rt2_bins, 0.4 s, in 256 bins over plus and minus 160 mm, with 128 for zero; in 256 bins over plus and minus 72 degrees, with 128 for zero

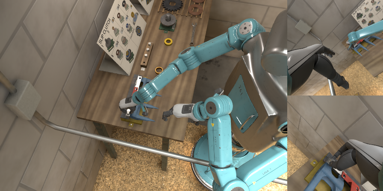R 610 -173 938, 0 1 -100, 95 -31 0, 2, tips 15 35 124, 16 59 126, 7 45 62. L 408 60 1263, 0 0 -100, -90 43 0, 96, tips 15 12 123, 21 -106 124, 4 -107 125. Base. Camera 584 468 2256, -5 -48 -88, -98 18 -5

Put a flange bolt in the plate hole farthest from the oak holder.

0 128 128 128 128 128 65 254 128 128 128 128 128 128 128 128 128 128 128 128 128 128 128 0 128 128 128 128 128 128 128 128 128 128 128 128
